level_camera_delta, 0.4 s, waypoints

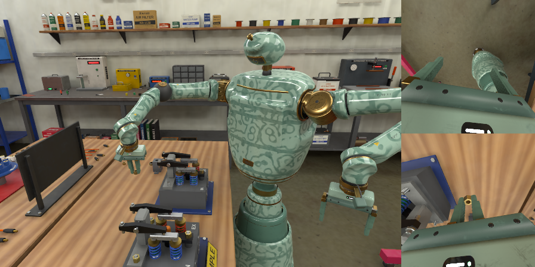R -287 507 927, 2 98 21, -100 1 4, 16. L 432 525 606, 0 100 0, -85 0 53, 110. Base. Camera 661, 0 35 94, 100 1 0

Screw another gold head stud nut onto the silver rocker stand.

R586484446500504500484 L500500500
